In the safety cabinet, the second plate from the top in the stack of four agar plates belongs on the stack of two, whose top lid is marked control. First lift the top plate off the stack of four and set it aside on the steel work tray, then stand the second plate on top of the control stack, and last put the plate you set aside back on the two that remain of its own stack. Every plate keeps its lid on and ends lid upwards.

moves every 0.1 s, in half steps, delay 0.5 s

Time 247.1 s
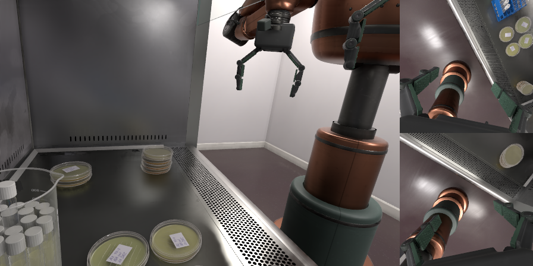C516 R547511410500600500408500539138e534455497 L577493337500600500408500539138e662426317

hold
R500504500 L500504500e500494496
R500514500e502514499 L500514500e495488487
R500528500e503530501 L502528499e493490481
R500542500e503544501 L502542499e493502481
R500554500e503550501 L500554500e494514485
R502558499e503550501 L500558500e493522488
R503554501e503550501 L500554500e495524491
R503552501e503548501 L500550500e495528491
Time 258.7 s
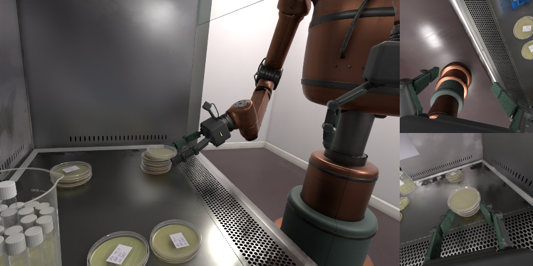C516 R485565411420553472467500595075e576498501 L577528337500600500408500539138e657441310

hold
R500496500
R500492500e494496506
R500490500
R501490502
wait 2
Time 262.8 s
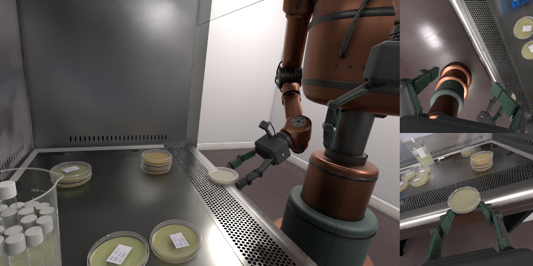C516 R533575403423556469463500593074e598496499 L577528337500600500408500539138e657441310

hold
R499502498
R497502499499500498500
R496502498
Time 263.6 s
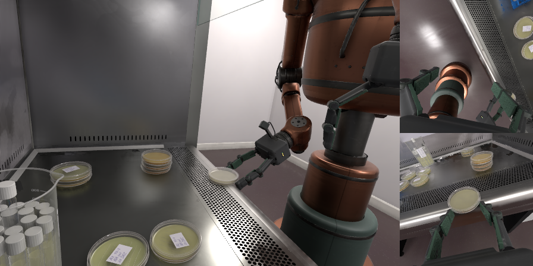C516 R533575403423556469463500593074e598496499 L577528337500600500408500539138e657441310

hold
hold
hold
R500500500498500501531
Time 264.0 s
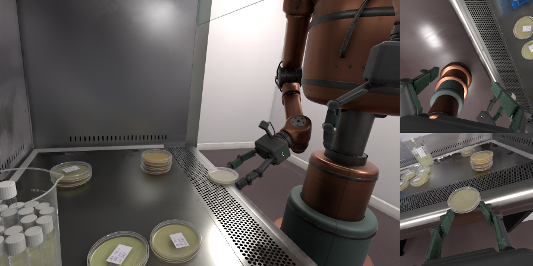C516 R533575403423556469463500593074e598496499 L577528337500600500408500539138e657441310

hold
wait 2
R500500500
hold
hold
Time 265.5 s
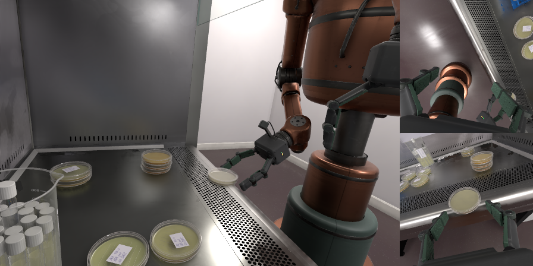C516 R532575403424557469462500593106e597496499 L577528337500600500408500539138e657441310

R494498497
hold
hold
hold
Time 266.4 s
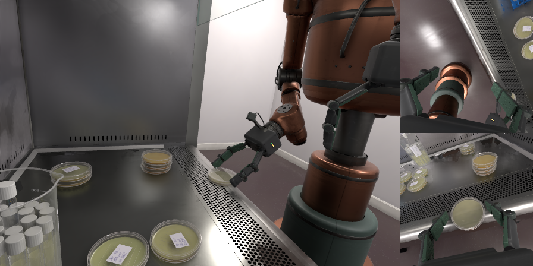C516 R525571400429564471463501593106e597498496 L577528337500600500408500539138e657441310

hold
R500498500500500500497
R489498493
R474496483
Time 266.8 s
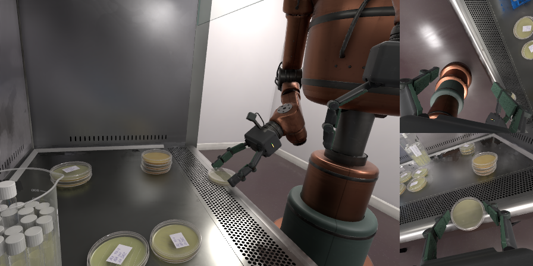C516 R525571400429564471463501593091e597498496 L577528337500600500408500539138e657441310

R452498470
R434498460
R424498454
R425498451e441530456
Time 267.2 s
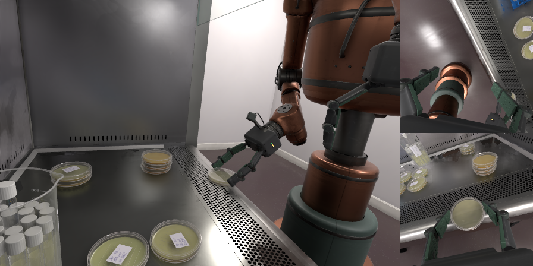C516 R525571399429564471463501593091e597498496 L577528337500600500408500539138e657441310

R425498451
R423498452
R424498454
R430498456
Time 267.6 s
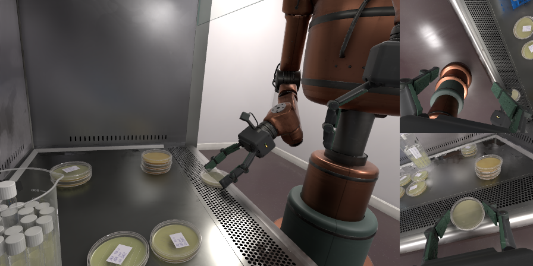C516 R517571395429564471463501593091e593501492 L577528337500600500408500539138e657441310

R443498462
R458498472501500502500
R477498485
R490498494
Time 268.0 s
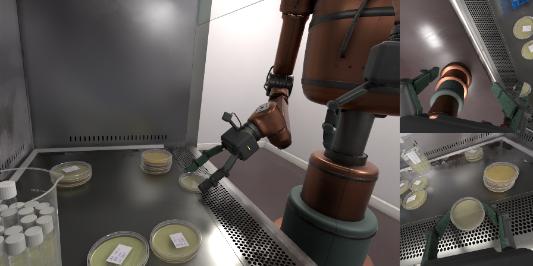C516 R503570386429564471463501593091e582507483 L577528337500600500408500539138e657441310

hold
hold
hold
R501500502500500500515
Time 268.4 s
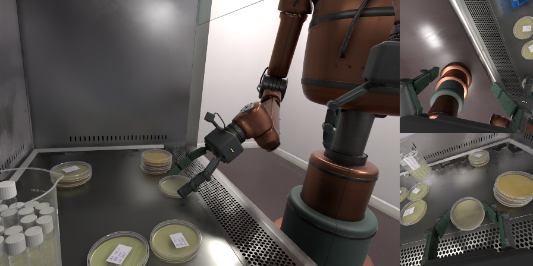C516 R491570378429564471463500593091e574510475 L577528337500600500408500539138e657441310

hold
hold
hold
hold
hold
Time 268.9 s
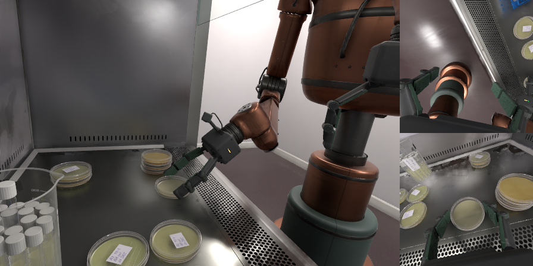C516 R490570378429564472463500593091e573510474 L577528337500600500408500539138e657441310

R503494501
R505482501e496498509
R514464504
R518444508
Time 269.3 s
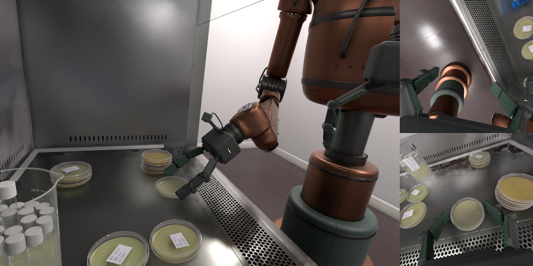C516 R490570378429564472463500593106e573510474 L577528337500600500408500539138e657441310

R521428516
R516416530
R499424549500502500500e506484545
R474448571500504500500e494478557
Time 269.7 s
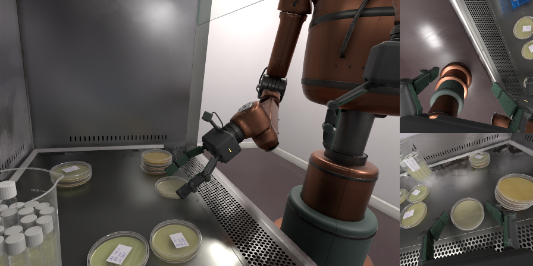C516 R490569378429564471463500593106e573510475 L577528337500600500408500539138e657441310

R452474584500506500500e484474563
R442492590
R443500585500504500500
R450502576500504500500
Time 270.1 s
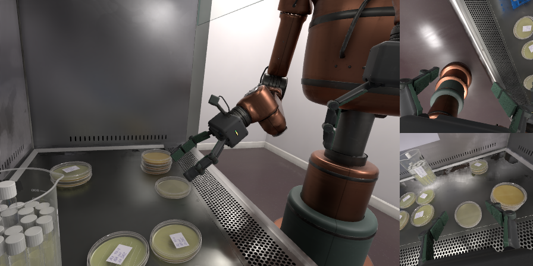C516 R494557381429564471463500593106e575508480 L577528337500600500408500539138e657441310

R459502561
R471500545
R481502527
R491500512
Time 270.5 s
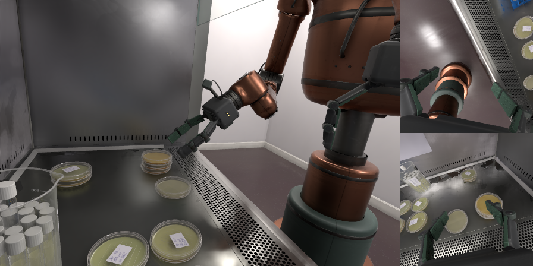C516 R487550395428564473465501594106e573504491 L577528337500600500408500539138e657441310

hold
hold
hold
hold
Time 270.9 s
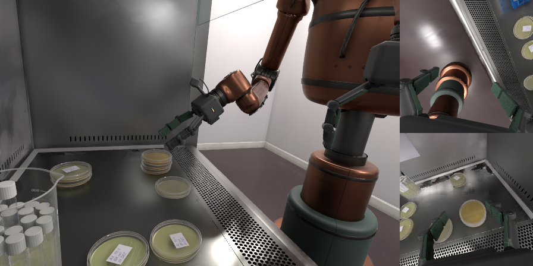C516 R478551408428564474467501594106e571499500 L577528337500600500408500539138e657441310

R495516499500502500500e494502494
R489534497
R484550496
R483556494
R485548495
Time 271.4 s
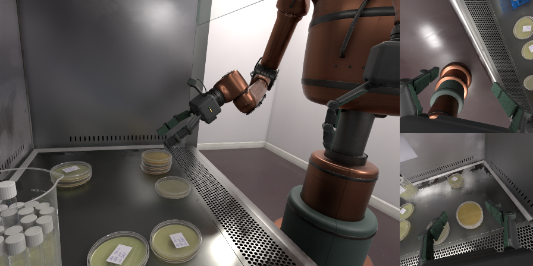C516 R478551409428564474467501594106e571499500 L577528337500600500408500539138e657441310

R489532497
R495514499
R498506501
hold
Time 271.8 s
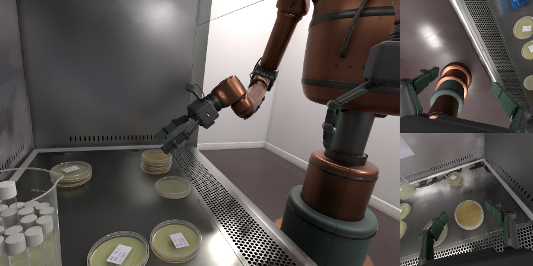C516 R476556408428564475468500595106e570500498 L577528337500600500408500539138e657441310

hold
hold
R500498500502500499483
hold
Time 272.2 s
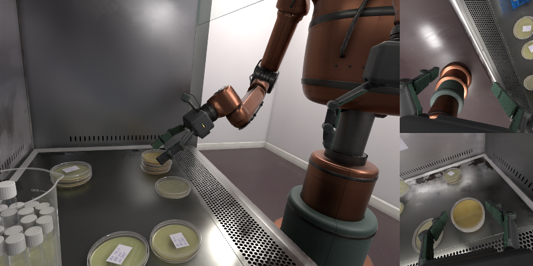C516 R473563408428564475468500595106e570502495 L577528337500600500408500539138e657441310

hold
hold
hold
hold
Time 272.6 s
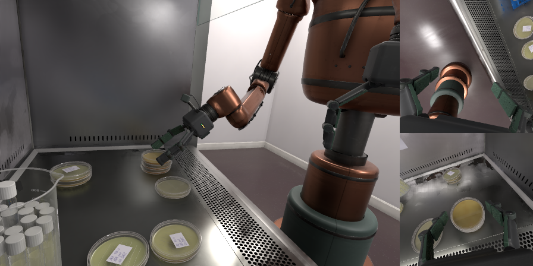C516 R473563408428564475468500595106e570502495 L577528337500600500408500539138e657441310

hold
hold
R505500501
R513498502501500502495
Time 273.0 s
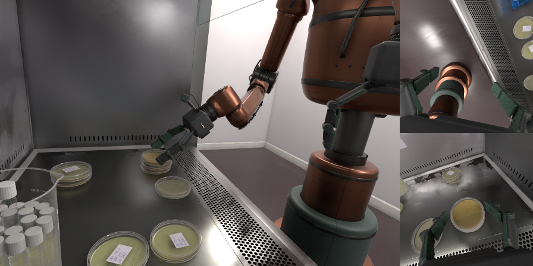C516 R473563408428565475468500595096e569502495 L577528337500600500408500539138e657441310

R519498505
R522498506
R521498504
R518498503
hold
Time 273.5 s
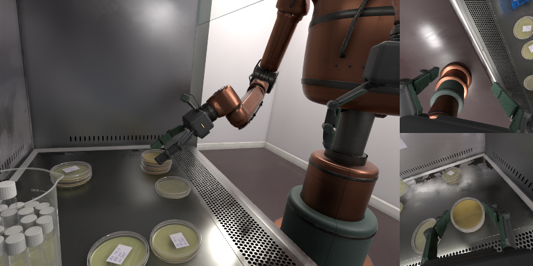C516 R473563408428565475468500595092e569502495 L577528337500600500408500539138e657441310

R505500501
R500500500
R496500498e489500502
R494498497
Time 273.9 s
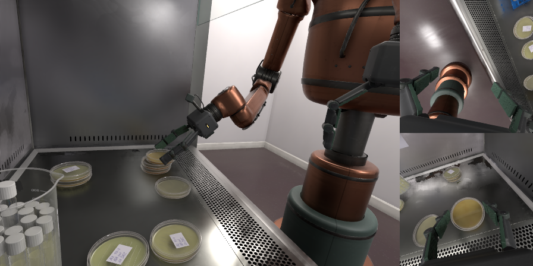C516 R478563408428564476468499595092e574501495 L577528337500600500408500539138e657441310

hold
hold
R500500500
hold
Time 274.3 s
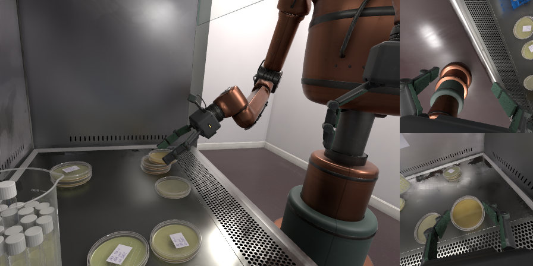C516 R478563409428564476468499595092e574501496 L577528337500600500408500539138e657441310

hold
hold
R500500500500500500514
hold
hold
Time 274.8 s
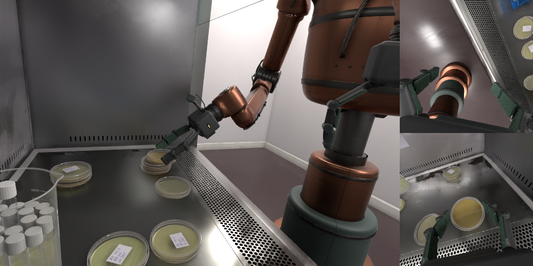C516 R478563408427564476468499595092e572501496 L577528337500600500408500539138e657441310

hold
hold
hold
R508502502499500503500
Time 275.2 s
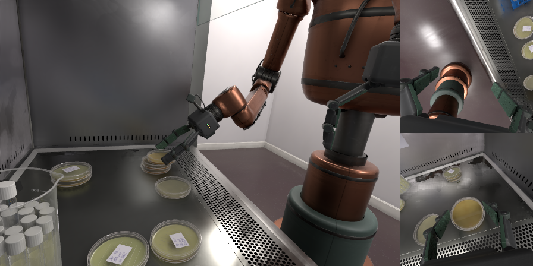C516 R477563408428564476468499595097e572501496 L577528337500600500408500539138e657441310

R520506507497500506500
R530514512494500513500
R537522515492500518500
R535526512492500518500
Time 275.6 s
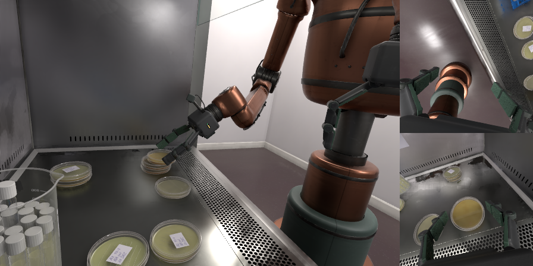C516 R477563408428564476468499595106e572501496 L577528337500600500408500539138e657441310

R525526506494500513500
R514520504
hold
hold
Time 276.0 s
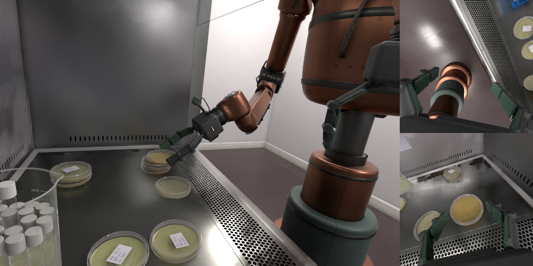C516 R481564410424560474468500595106e578501496 L577528337500600500408500539138e657441310

hold
R500500500500500500464
hold
hold
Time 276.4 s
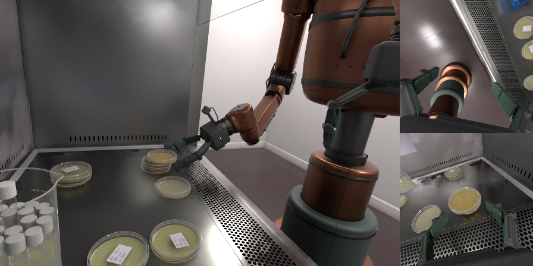C516 R485569411420553473468501595106e588502493 L577528337500600500408500539138e657441310

hold
hold
hold
hold
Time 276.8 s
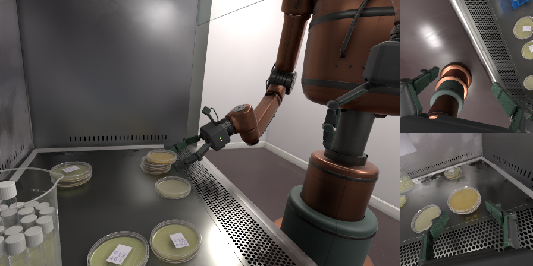C516 R485569411420553473468501595105e588502493 L577528337500600500408500539138e657441310

hold
hold
hold
R500498500501498502490
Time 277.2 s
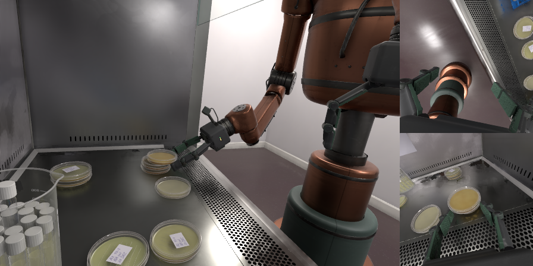C516 R485569411420553473468501595076e588502493 L577528337500600500408500539138e657441310

hold
R500500500500500500500
hold
hold
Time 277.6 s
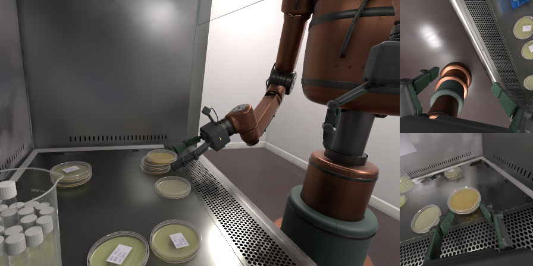C516 R485569411420553473468501595076e588502493 L577528337500600500408500539138e657441310

hold
hold
hold
R500496500
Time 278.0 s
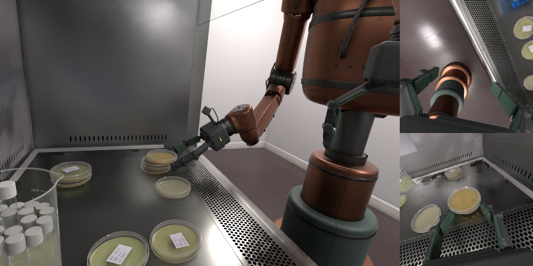C516 R485569411420553472468501595076e588502493 L577528337500600500408500539138e657441310

R500492500
R500490500
R500490500
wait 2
R501498502
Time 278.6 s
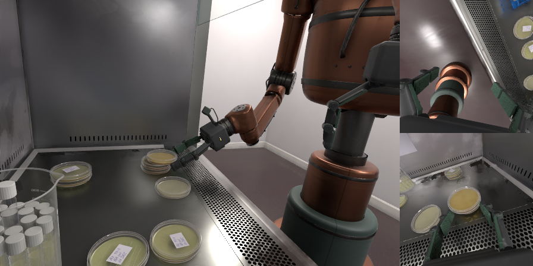C516 R485569411420553472468501595076e588502493 L577528337500600500408500539138e657441310

hold
hold
hold
R502488499
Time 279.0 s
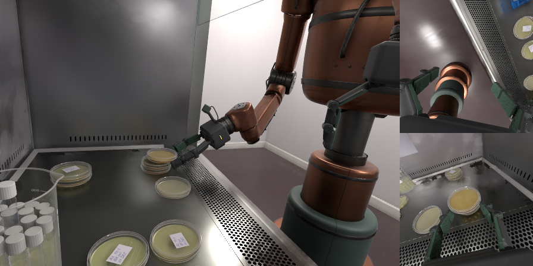C516 R485567411420553472468501595076e588501493 L577528337500600500408500539138e657441310

R499476498
R488462491
R470456481500502500500
R444462464500506500500e446520476
R419474450501508502500e426530453
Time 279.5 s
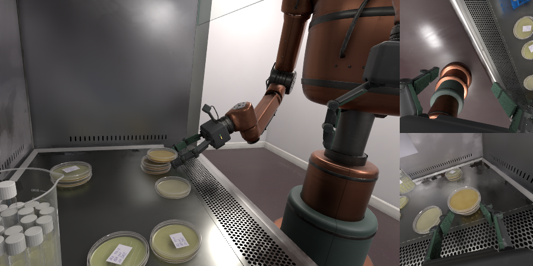C516 R485567411420553472468501595076e589501493 L577528337500600500408500539138e657441310

R404482443501510502500e416534433
R399488439500512500500e417532422
R397490440500512500500e415526415
R399490439500512500500e416520413
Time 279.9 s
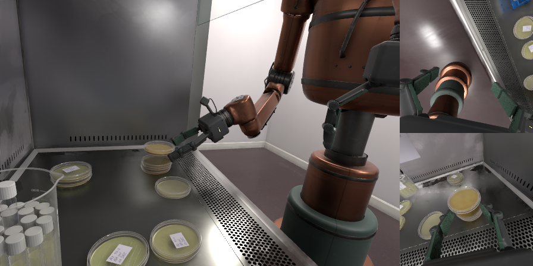C516 R482560409420553473468501595076e587501494 L577528337500600500408500539138e657441310

R400490441500512500500
R404490443500510500500
R417492449500506500500
R432492459500504500500
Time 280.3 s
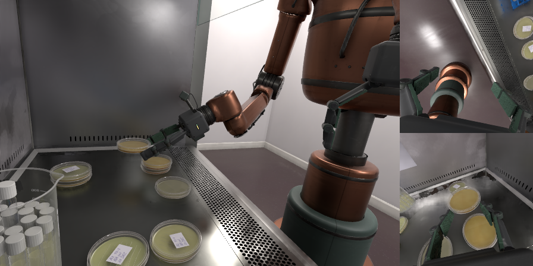C516 R464557398418553478475500597076e572507483 L577528337500600500408500539138e657441310

R450494471
R468496482
R485498490
hold
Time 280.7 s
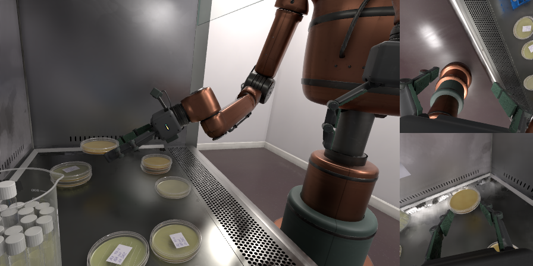C516 R445556387416553484482500598076e557510467 L577528337500600500408500539138e657441310

R500498500
hold
hold
R500510500
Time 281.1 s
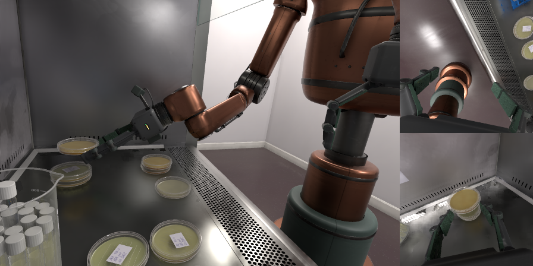C516 R437555382416553485483500599076e549509457 L577528337500600500408500539138e657441310

R499524498
R499542498
R497554499
R497552499e489498490
R497542499e489498493
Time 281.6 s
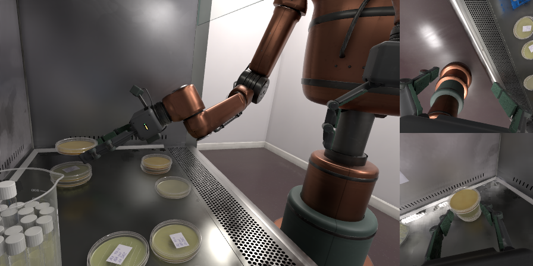C516 R436555382416553485483500599076e548509457 L577528337500600500408500539138e657441310

R498528501e492498495
R500518500
R500508500
hold
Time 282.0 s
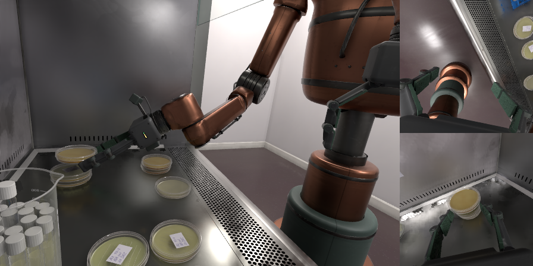C516 R436563381416553486483500599076e548509454 L577528337500600500408500539138e657441310

hold
hold
hold
hold
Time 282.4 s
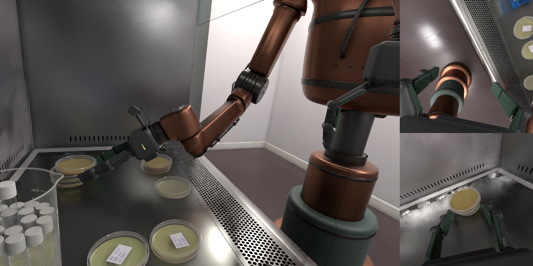C516 R435569381416553485483500598076e547509453 L577528337500600500408500539138e657441310

hold
hold
R500498500499500498510
R502498499499500498509
R501498502500500500500
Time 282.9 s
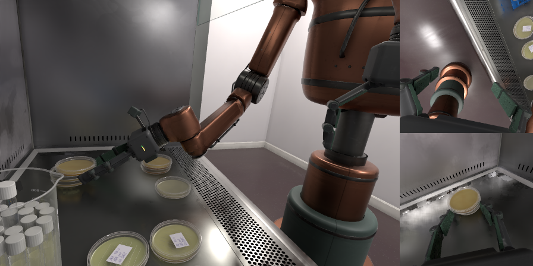C516 R435569381416553485483500598076e547509453 L577528337500600500408500539138e657441310

hold
hold
hold
R502494499
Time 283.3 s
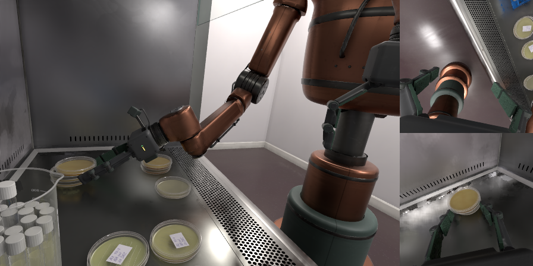C516 R435569381417553485483501598077e547509453 L577528337500600500408500539138e657441310

R506488499
R503484501
R493486500
R483488498
R479494496
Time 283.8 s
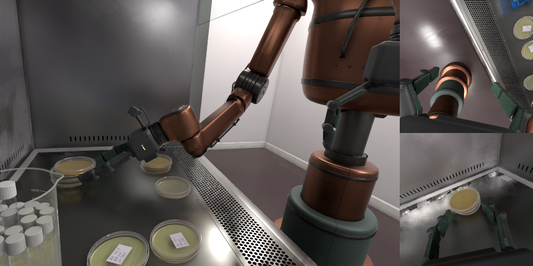C516 R435569381417553485483500598085e547509454 L577528337500600500408500539138e657441310

R484498496
hold
R504494502
R517486506
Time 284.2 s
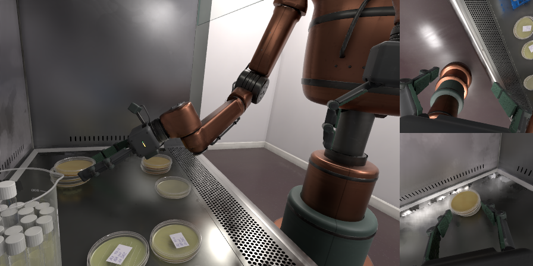C516 R435566381416553485483500598085e547509454 L577528337500600500408500539138e657441310

R526470505
R528448504
R523440503
R516448504
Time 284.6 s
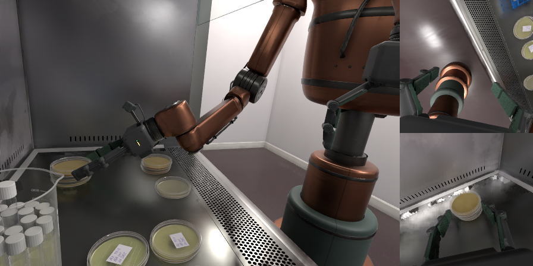C516 R432566381417553485483500598085e545509453 L577528337500600500408500539138e657441310

R510466501500500500500
R504482502
hold
R500498500
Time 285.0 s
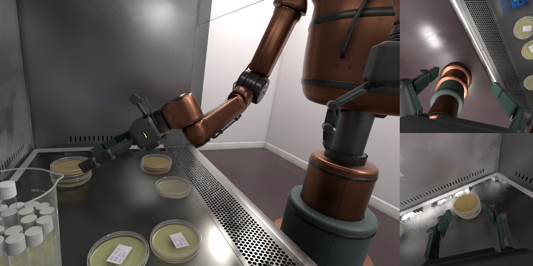C516 R437559382417553485483500598085e548509456 L577528337500600500408500539138e657441310

R500500500500500500500
hold
hold
R515498498500498500521
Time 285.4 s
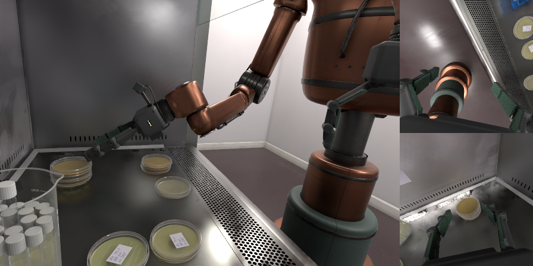C516 R438553382417553485482500598085e550510458 L577528337500600500408500539138e657441310

R533498497501498497500
R561496497501496497500e530504524
R580496497502494496500
R600498497503490494500
R611496495502488492500
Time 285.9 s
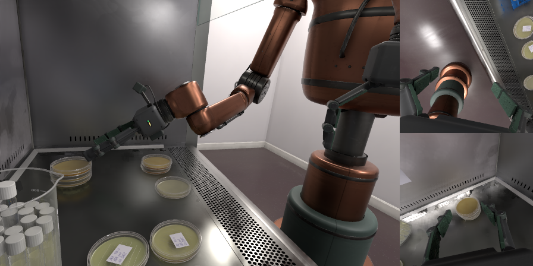C516 R438553382417553485482500598085e550510458 L577528337500600500408500539138e657441310

R617498494502486492500
R617502494502486492500e559498542
R617510494502486492500
R614516496504486491500
